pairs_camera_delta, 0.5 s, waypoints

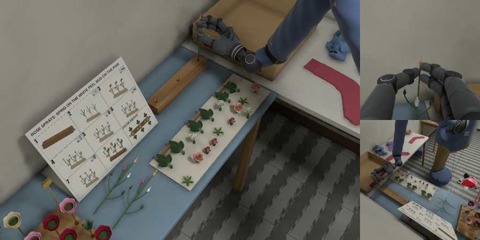R 85 -371 1499, -66 -63 41, 75 -52 40, 0, tips 0 -11 176, 15 11 178, -15 10 178. Base. Camera 1183, 0 -62 -78

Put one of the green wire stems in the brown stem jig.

position x=+0 y=+5 z=+6 rotation rx=+0.4 ry=-0.1 rz=+0.0 thumb thumb_x=+0 thumb_y=+6 thumb_z=-3 index index_x=+0 index_y=-5 index_z=-2 middle middle_x=+0 middle_y=-6 middle_z=-2 | base forward=+0 left=+0 turn_left=+0.0
